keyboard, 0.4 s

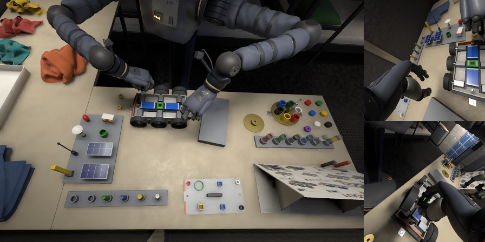R -131 601 469, -1 100 3, 97 0 23, 18, tips 15 31 124, 24 64 125, 6 64 125, -10 43 56, -22 42 51. L 71 561 326, 0 100 0, 76 0 66, 27, tips 15 -26 125, 24 -68 126, 7 -67 125, -10 -41 66, -22 -40 60. Base. Camera 744, 6 89 46, 100 -6 0

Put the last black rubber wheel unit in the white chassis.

R> a14 f49 w7 e11 x15
